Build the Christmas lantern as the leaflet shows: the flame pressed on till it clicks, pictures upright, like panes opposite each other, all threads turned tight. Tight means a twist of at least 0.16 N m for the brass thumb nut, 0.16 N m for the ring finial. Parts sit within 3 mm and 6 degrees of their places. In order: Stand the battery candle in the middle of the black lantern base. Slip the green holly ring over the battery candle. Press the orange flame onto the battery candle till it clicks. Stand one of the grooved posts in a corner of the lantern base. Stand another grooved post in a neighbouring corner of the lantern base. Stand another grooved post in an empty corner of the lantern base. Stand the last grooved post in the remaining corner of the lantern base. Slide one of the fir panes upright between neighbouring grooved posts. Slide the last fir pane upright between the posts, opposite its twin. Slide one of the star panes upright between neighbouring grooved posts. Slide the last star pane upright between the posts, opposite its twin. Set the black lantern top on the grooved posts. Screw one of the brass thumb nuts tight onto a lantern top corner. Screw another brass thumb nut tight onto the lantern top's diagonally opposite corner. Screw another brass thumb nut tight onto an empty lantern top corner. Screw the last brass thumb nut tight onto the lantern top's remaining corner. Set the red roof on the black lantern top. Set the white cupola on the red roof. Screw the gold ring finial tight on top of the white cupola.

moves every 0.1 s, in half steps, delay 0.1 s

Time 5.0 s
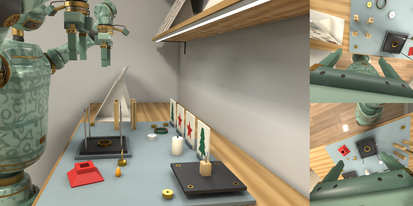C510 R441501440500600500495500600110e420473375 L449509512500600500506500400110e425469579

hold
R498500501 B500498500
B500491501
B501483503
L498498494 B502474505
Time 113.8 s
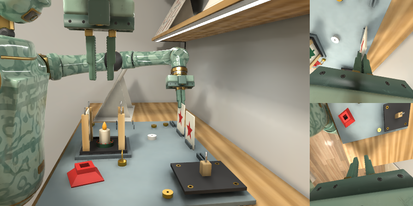C510 R475509359500600499599501514019e444484300 L527549492505593464599500515003e453502524

L448474495
L419470488
L400456480
L393442471498504502500
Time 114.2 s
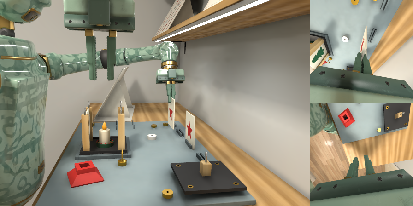C510 R475509359499600499599501514019e444484300 L514542490506593464599500515003e446500534

L400428462498522502500
L409418459499542504500
L423418461500560502500
L434422464500570502500
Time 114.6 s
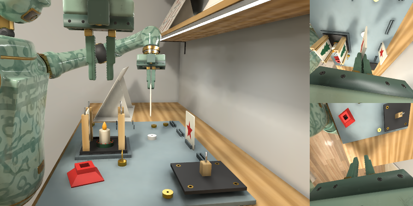C510 R475509359500600499599501514019e444484300 L494526482498593463600500494003e437494541

L444426470500574502500
L447430472500574502500
L447434472500574502500
L443438472500576500500
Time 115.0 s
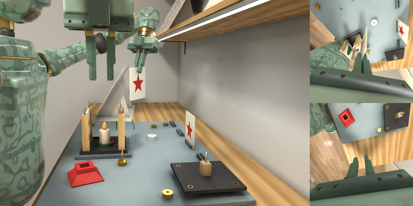C510 R475509359500600499599501514019e444484300 L482511476478593469583500444003e438483535

L437442471500576500500
L434450468500572500500
L430474466500564502500
L430502466500556502500
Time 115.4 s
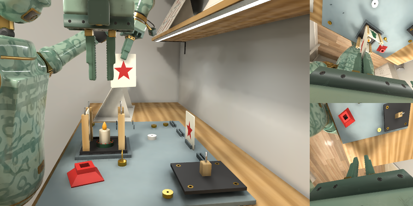C510 R475509359500600499599501514019e444484301 L471500471467593483547500412003e438471527

L438532467500542502500
L450552471500526500500
L467556479500512500500
L484550488
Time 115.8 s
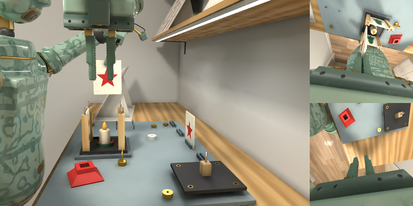C510 R475509359500600499599501514019e444484300 L457508463463593495515501401003e440472526

L495538495
L498526500
L498514500
hold
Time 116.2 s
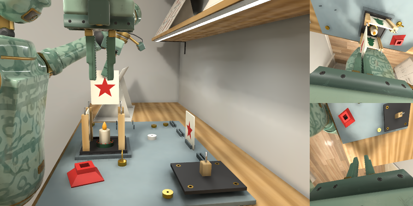C510 R475509359500600499599500514019e444484300 L456515462463593495515501401003e442477528

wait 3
L500500500
L498504500
L498508500
L498510500
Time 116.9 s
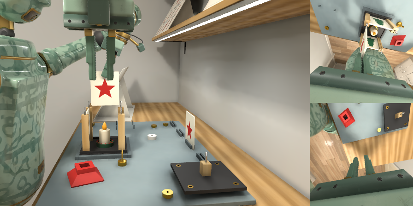C510 R475509359500600499599500514019e444484300 L456516462463593495515500401003e443478528

L500510500
L500510500
L500510500
L498510500
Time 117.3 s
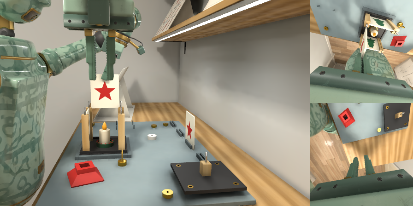C510 R475509359500600499599500514019e444484300 L456518462463593495515500401003e443480528

L498508502
hold
hold
hold
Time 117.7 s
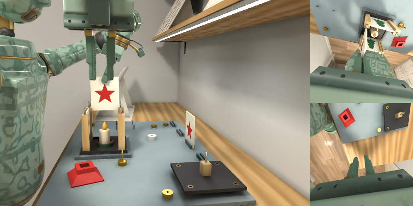C510 R475509359500600499599500514019e444484300 L455520462463593495515500401003e443481529

L500512498
L500528498
L498548500
L498562502
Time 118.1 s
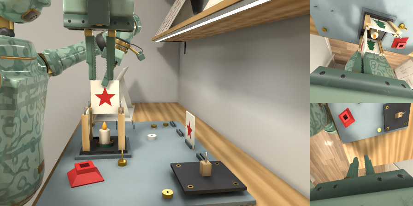C510 R475509359500600499599500514019e444484300 L456525462463593495515501401003e444482529

L498568500
L500568500
L500564500
L500556500
